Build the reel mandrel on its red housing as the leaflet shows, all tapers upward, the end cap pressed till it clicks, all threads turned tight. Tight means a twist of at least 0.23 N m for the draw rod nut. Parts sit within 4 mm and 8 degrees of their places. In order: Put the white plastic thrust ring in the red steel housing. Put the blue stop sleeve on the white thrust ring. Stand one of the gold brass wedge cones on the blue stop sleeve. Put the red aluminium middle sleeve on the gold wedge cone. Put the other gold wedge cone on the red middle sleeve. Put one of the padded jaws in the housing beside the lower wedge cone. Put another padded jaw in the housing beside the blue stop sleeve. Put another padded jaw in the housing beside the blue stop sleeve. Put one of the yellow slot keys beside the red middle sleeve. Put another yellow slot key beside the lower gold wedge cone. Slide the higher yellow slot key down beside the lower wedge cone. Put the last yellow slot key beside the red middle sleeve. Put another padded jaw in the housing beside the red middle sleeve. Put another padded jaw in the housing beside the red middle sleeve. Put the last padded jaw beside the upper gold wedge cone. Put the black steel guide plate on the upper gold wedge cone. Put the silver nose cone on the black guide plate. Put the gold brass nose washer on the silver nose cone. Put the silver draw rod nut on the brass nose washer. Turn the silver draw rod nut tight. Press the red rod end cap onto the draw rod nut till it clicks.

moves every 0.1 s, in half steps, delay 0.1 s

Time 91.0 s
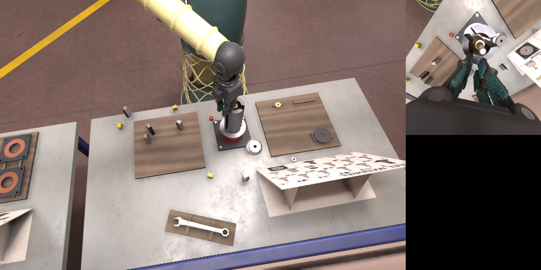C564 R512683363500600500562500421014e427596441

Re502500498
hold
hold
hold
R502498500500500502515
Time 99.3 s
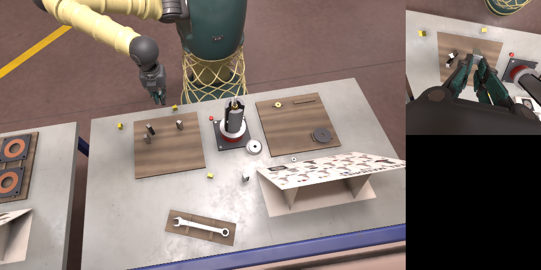C564 R454689382500600500600500505014e357632457

R611442474500448498500e589442452
R614440476500448498500e591450452
R614440476500446500500e590464448
R610442477500448500500e591472450
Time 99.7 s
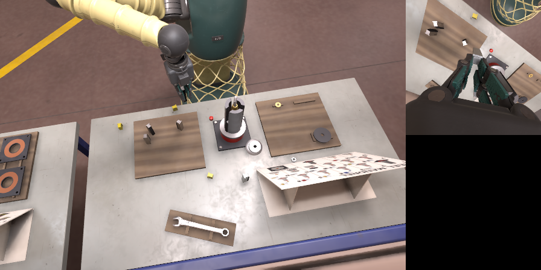C564 R479676377500600501590500543014e377620445

R611442474500448498500e593478451
R614442476500448498500e595482453
R614442478498450500500e600484454
R612444476498452500500e600488458
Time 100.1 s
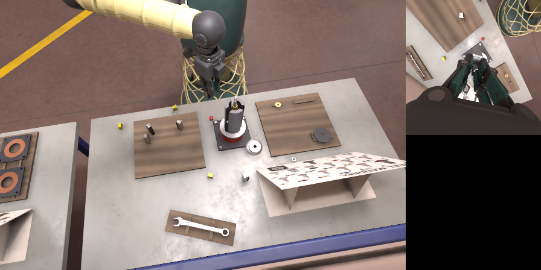C564 R503664371500600501566499575014e398615434

R606458477500460498500e597492463
R598474481500470498500e592498468
R580496484500480500500
R559516488498488500500
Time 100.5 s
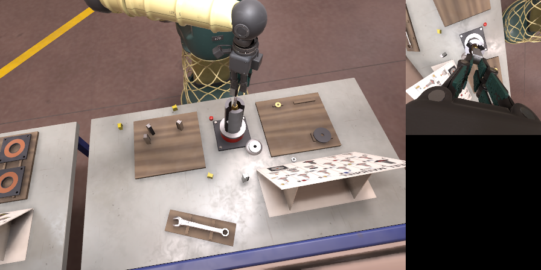C564 R526656367500600501543499590014e420613425

R531542493498492498500
R510558498500496498500e495522483
R500556500500498500500e489524484
R498542498
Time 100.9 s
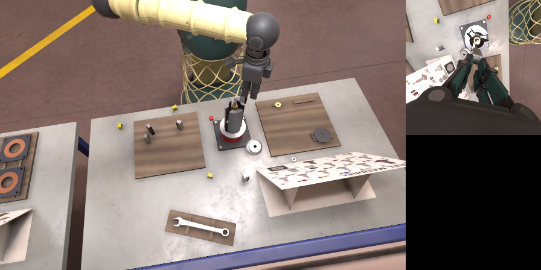C564 R532666365501600501538499593014e426616421

R500520502
hold
hold
hold
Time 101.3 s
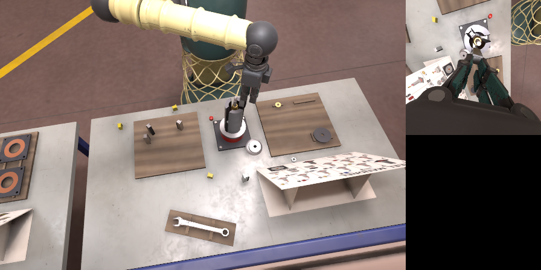C564 R532670365500600500538500593014e425618420

hold
hold
R498498500
hold
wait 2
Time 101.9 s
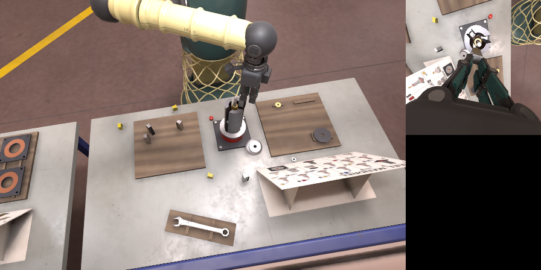C564 R531670365500600500538499593014e425618420

R498506500
R496514501
R496520501500500498500
R498522502
R500524502
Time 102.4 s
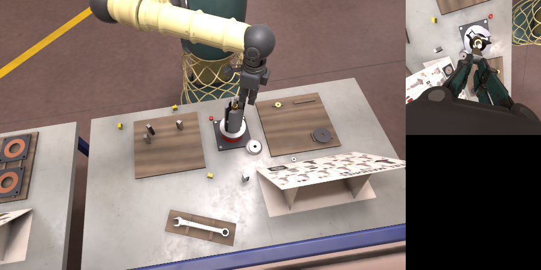C564 R531673365501600500538499593014e424619420

R502530500500500498500
R502532500e494516489
R502532500e496516489
R502530502e499512492
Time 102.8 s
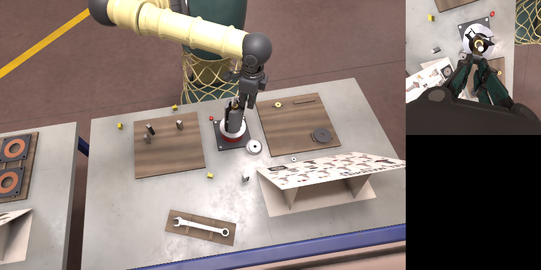C564 R531679365502600500538499593014e422621418

R500524502
R500514502
hold
hold
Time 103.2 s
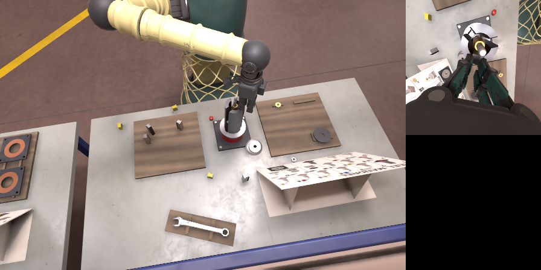C564 R531684365502600500538499593014e422623417

hold
R502498502500500500515
hold
hold
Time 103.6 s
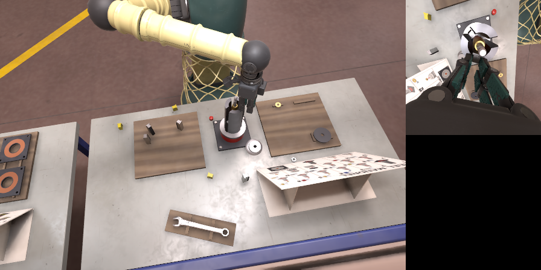C564 R531685365502600500538499593026e422623417

hold
R500488500
R500466500
R498444500e504484510
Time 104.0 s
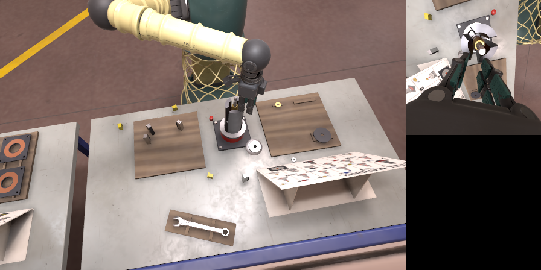C564 R531683365502600500538499593029e422622417

R496430503e504482511
R482438503500504500513
R463460509500512500500
R439480511500530500500
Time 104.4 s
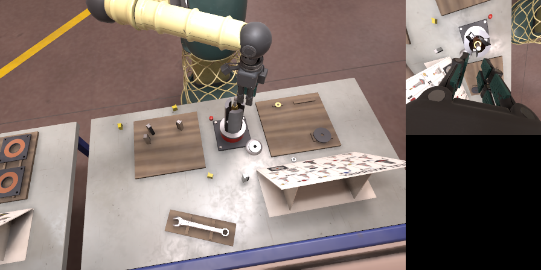C564 R528670366502600500540499592033e422618421

R419494514500556500500e436482538
R415504515500578500500e435480544
R423514513500586502500e445476546
R433520514502588502500e457476544
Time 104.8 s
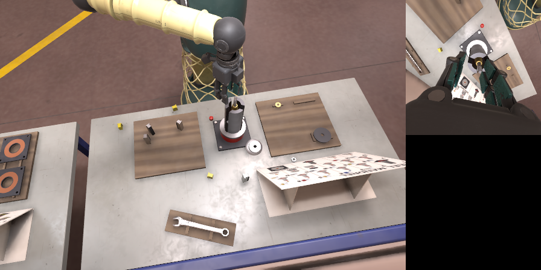C564 R511669369502600499577499564042e409614429

R439528513502588500500e461478541
R441534510500588500500e464480541
R443540510500590500500e472480539
R447544509500590500500e476480539
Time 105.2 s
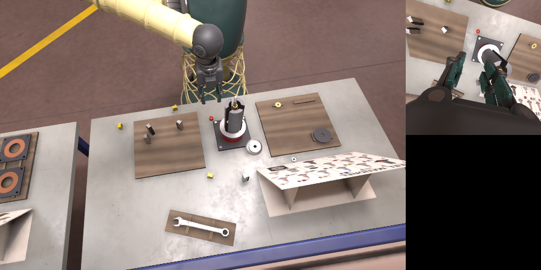C564 R498676371501600499600499501042e400609438

R447542509500588500500e480480536
R445542512500588500500e482480536
R445544512500590500500e486478537
R445544512500590500500e492478536
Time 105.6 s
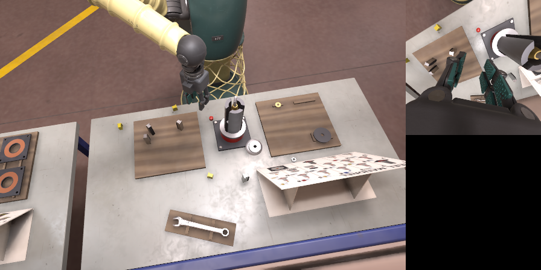C564 R486686374500600499578499438042e394605447

R447542509500590500500e494478536
R447542509500588500500e500476535
R447544511500588500500e504474534
R443546512500588500500e506474533
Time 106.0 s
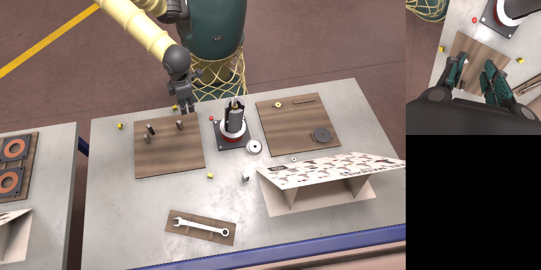C564 R474696376500600500521500402042e393600455

R441550510500588500500e509476531
R445558510500576500500e512482520
R457568508500554500500e509492505
R471568507500532500500e509500492
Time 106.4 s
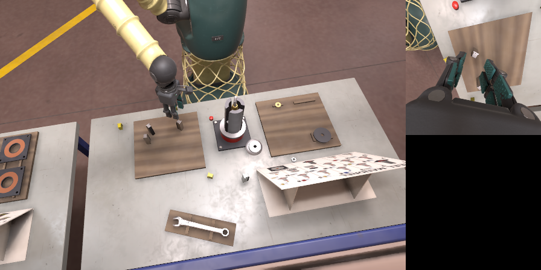C564 R462709378500600500462500408042e394595461

R486554502e508504486
R496530501e506504487
R500510502e501502496
hold
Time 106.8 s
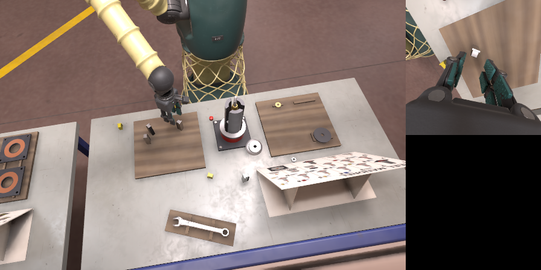C564 R459719379500600501453501412042e396596458

hold
hold
R505512503500508500500
R505522505500514500500e536484496
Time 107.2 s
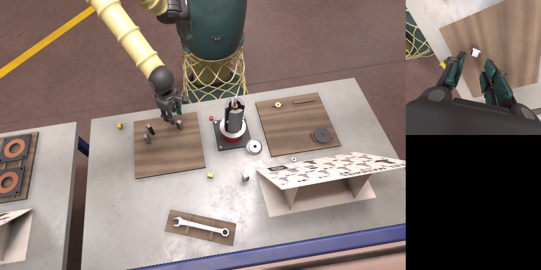C564 R459719379500600500453500412042e396596458

R505526505500512500500e544480494
R505526503498508500500e537486493
R500524502e531492491
R500520500e527494491
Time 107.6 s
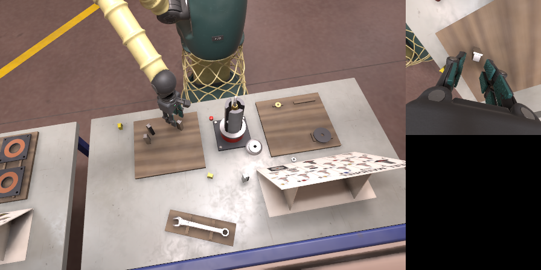C564 R460725380500600500446500416042e403593457

R500512500
hold
hold
R500498500500500500467
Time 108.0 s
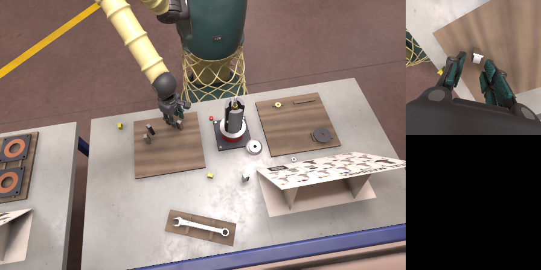C564 R460727380500600500446500416042e407592456

hold
hold
hold
hold
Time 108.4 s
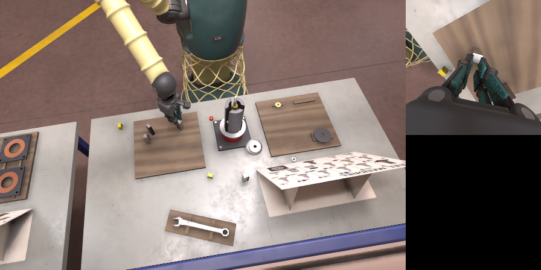C564 R460727380500600500446500416014e407592456

hold
R502500500500500500494
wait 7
R502502500
hold
hold
R502480502e517484515
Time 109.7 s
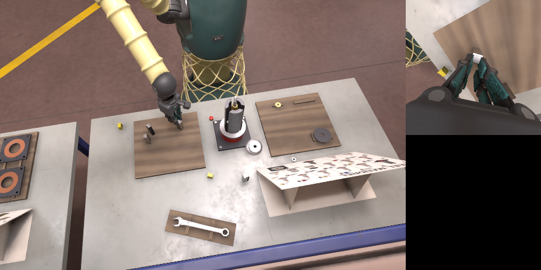C564 R460727380500600500446500416014e407592456

R506456501500496500500e526472530
R518432501500476502500e502482532
R527426501500452502500e459506519
R529438501502430500500e436526503
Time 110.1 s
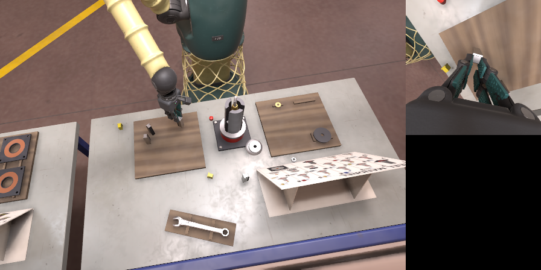C564 R462718380500600500452500412014e409589461

R528454499502418500500e439534490
R530464499500414500500e448536483
R531470501500412500500e456536479
R529474501502414500500e461536476
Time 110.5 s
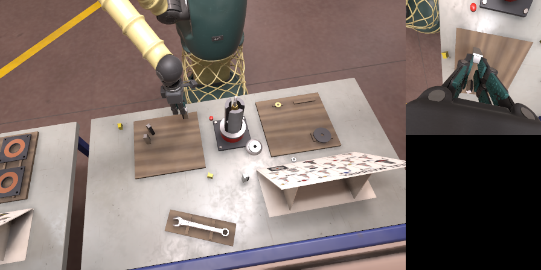C564 R468707380500600500510500400014e397595460

R526474499502414500500e467536475
R526472499500412500500e472534477
R529472501500412500500e475534476
R529472501500412500500e481532475
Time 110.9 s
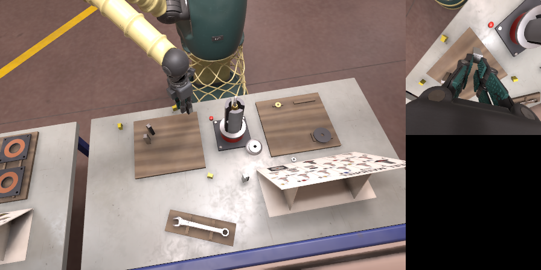C564 R474701380500600500570500428014e389602455

R527474501502412500500e483532474
R526472499502412500500e487530474
R529472501500414500500e491528473
R529472501500414500500e500516480
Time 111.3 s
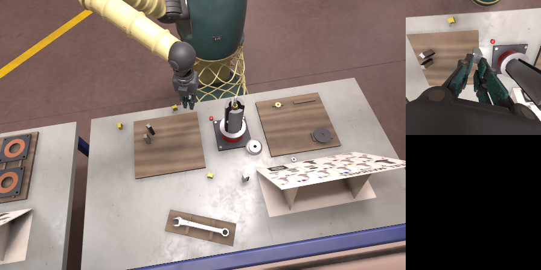C564 R479695380500600500599500488014e386609449

R527472501500412502500
R529472501500412502500
R527474501500412500500e500522476
R527474501502412500500e499526474
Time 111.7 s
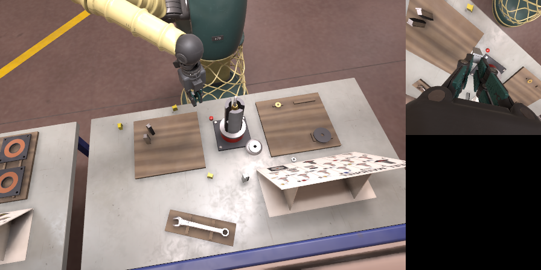C564 R485689380499600499585501552014e386612445

R526472499502414500500e503524473
R529472501500414500500e505524473
R529472501500412500500e508522474
R527472501500412500500e510520474
